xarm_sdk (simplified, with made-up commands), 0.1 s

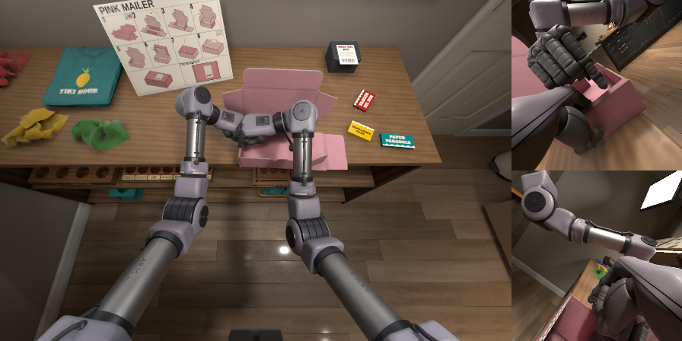R 534 51 958, -4 52 -86, -3 85 52, 0, tips 21 44 80, 20 47 125, 5 44 75, -11 40 66, -27 38 59. L 585 57 894, -1 -20 -98, 7 98 -20, 3, tips 15 -43 121, 22 -61 124, 5 -61 123, -12 -62 121, -31 -63 110. Base. Head 0 69. Camera 217 0 1526, 36 0 -93, 0 -100 0
right.set_servo_cartesian([533.7, 50.9, 958.1, 148.8, -0.9, -177.2])
right.set_gripper_position(0)
right.move_thumb(20.8, 44.4, 80.2)
right.move_index(20.4, 47.1, 124.6)
right.move_middle(5.0, 43.5, 74.5)
right.move_ring(-11.3, 39.8, 66.2)
right.move_little(-27.1, 37.7, 59.4)
left.set_servo_cartesian([584.7, 56.8, 893.7, -168.7, 0.4, 175.7])
left.set_gripper_position(27)
left.move_thumb(15.5, -42.8, 120.9)
left.move_index(21.7, -60.6, 124.1)
left.move_middle(5.0, -61.0, 123.4)
left.move_ring(-12.1, -61.8, 120.6)
left.move_little(-31.4, -63.0, 109.5)
base.move(0.0, 0.0, 0.0)
head.move(0.1, 68.7)

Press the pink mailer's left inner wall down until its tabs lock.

right.set_servo_cartesian([532.8, 49.8, 948.1, 148.8, -0.9, -177.3])
right.move_index(20.3, 46.4, 124.7)
right.move_middle(5.0, 43.5, 74.4)
right.move_ring(-11.1, 39.9, 66.3)
right.move_little(-26.8, 37.7, 59.2)
left.set_servo_cartesian([581.6, 57.7, 886.2, -168.9, 0.0, 175.9])
left.set_gripper_position(4)
left.move_thumb(19.5, -62.7, 110.8)
left.move_index(20.7, -44.6, 117.9)
left.move_middle(5.0, -53.3, 120.3)
left.move_ring(-12.4, -59.4, 120.3)
left.move_little(-31.5, -62.2, 109.1)
base.move(-0.1, -0.1, 0.0)
